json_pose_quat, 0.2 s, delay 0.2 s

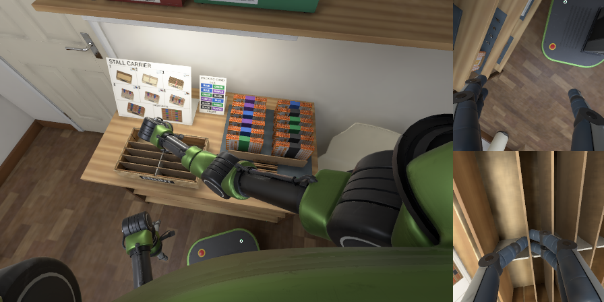R 602 122 77, -6 5 -100, -90 43 7, 0, tips 0 -8 146, 12 8 147, -12 8 146. L 223 237 -14, 17 2 -98, -98 -10 -17, 126, tips 0 75 145, 12 -74 147, -12 -74 147. Base. Head -15 62. Camera 94 -15 904, 45 -12 -88, -26 -97 0
{"right": {"position": [0.602, 0.122, 0.077], "rotation": [0.011, 0.531, -0.846, -0.037], "gripper": 0.000, "thumb": [0.000, -0.008, 0.146], "index": [0.012, 0.008, 0.147], "middle": [-0.012, 0.008, 0.146]}, "left": {"position": [0.223, 0.237, -0.014], "rotation": [0.065, -0.739, 0.668, -0.058], "gripper": 0.126, "thumb": [0.000, 0.075, 0.145], "index": [0.012, -0.074, 0.147], "middle": [-0.012, -0.074, 0.147]}, "base": [0.000, 0.000, 0.000], "head": [-0.263, 1.085]}

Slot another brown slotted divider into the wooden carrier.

{"right": {"position": [0.602, 0.121, 0.082], "gripper": 0.005, "thumb": [0.000, -0.012, 0.146], "index": [0.012, 0.011, 0.147], "middle": [-0.012, 0.012, 0.146]}, "left": {"position": [0.224, 0.237, -0.014]}}
